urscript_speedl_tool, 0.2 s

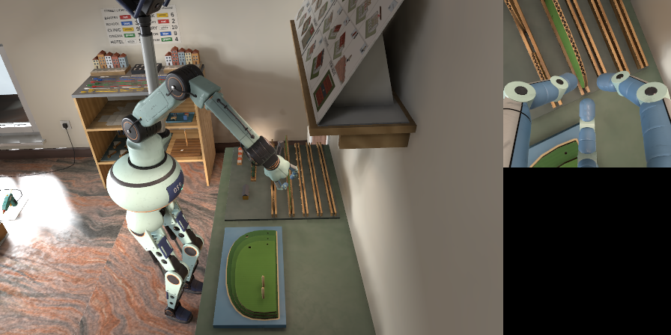R 82 881 1174, 36 81 46, 64 14 -76, 25, tips 0 -20 147, 17 10 146, -18 10 146. Base. Camera 1909, -3 57 82, 100 6 0

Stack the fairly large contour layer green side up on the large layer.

speedl(in_tool([0.088, -0.083, 0.075, 0.06, -0.28, -0.63]), a=5)
rq_move(211)
set_thumb([0.000, 0.000, 0.000])
set_index([0.000, 0.000, 0.000])
set_middle([0.000, 0.000, 0.000])
set_base([0.000, 0.000, 0.00])
